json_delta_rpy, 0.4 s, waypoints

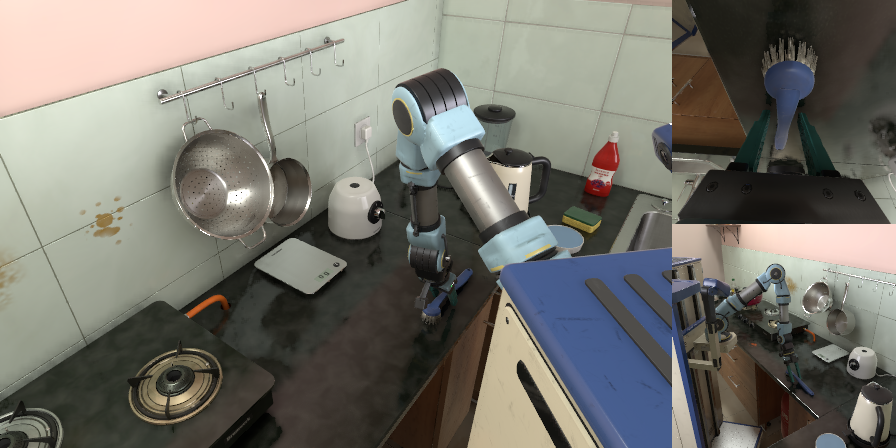R 162 -576 20, -35 -35 -87, 70 -71 0, 40. Camera 525 291 857, -9 -83 -56, -99 12 -3

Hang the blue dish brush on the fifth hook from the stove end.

{"arm": {"position": {"x": 0.0, "y": 0.4, "z": -0.6}, "grip": 0.00}}
